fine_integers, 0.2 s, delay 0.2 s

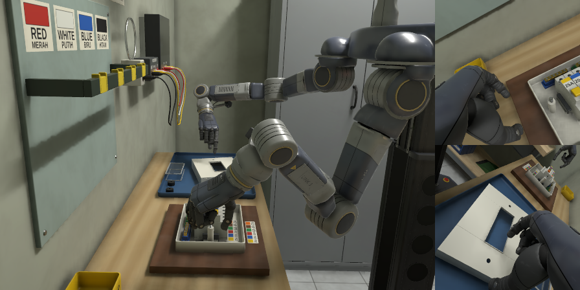R 469 -416 87, -2 9 -100, -21 97 9, 48, tips 14 3 125, 15 89 126, 6 43 74, -10 40 66, -22 39 60. L 472 287 121, 0 -26 -97, -100 2 0, 29, tips 15 -16 124, 16 -78 125, 6 -44 74, -10 -40 67, -22 -39 60. Base. Camera 468 980 483, -1 -96 -26, -100 1 2
46923,-41565,8683,3302,-31152,-1354,4820,1438,322,12470,1529,8944,12573,596,4339,7377,-1016,4022,6611,-2165,3868,5979,47167,28713,12128,20582,-21039,2712,2927,1510,-1645,12410,1553,-7760,12496,603,-4384,7446,-1021,-3980,6662,-2164,-3927,5990,0,0,0

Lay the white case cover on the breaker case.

47005,-41546,4962,3301,-31148,-1356,4173,1493,818,12469,1533,8428,12572,599,4327,7326,-1019,4029,6621,-2141,3860,5975,47163,28695,12134,20582,-21041,2710,2948,1521,-1612,12413,1555,-7780,12498,603,-4385,7457,-1023,-3981,6661,-2140,-3928,6004,1,1,0
